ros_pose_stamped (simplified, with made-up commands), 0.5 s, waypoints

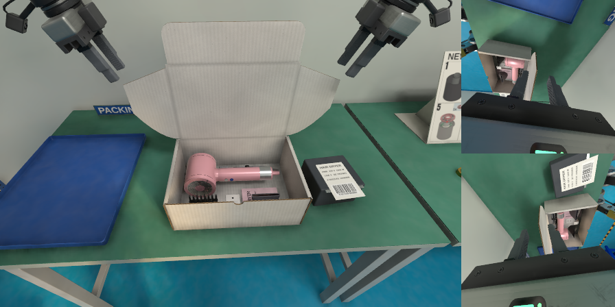R 587 -302 317, 13 31 -94, -99 3 -13, 40. L 598 212 316, 12 -31 -94, 99 -1 13, 39. Base. Head -4 44. Camera 122 -6 509, 72 -5 -69, -7 -100 0
right_pose: {position: {x: 0.5867, y: -0.3015, z: 0.3168}, orientation: {x: -0.694, y: 0.699, z: 0.065, w: 0.156}}
right_gripper: {position: 0.0400}
left_pose: {position: {x: 0.5983, y: 0.2117, z: 0.3164}, orientation: {x: 0.706, y: 0.687, z: -0.067, w: 0.156}}
left_gripper: {position: 0.0386}
base: {forward: 0.0000, left: 0.0000, turn_left: 0.000}
head: {pan: -0.069, tilt: 0.767}

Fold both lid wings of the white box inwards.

right_pose: {position: {x: 0.5897, y: -0.2864, z: 0.2733}, orientation: {x: -0.695, y: 0.702, z: 0.089, w: 0.129}}
right_gripper: {position: 0.0328}
left_pose: {position: {x: 0.5980, y: 0.1981, z: 0.2740}, orientation: {x: 0.704, y: 0.692, z: -0.090, w: 0.131}}
left_gripper: {position: 0.0323}
base: {forward: 0.0002, left: -0.0001, turn_left: 0.000}
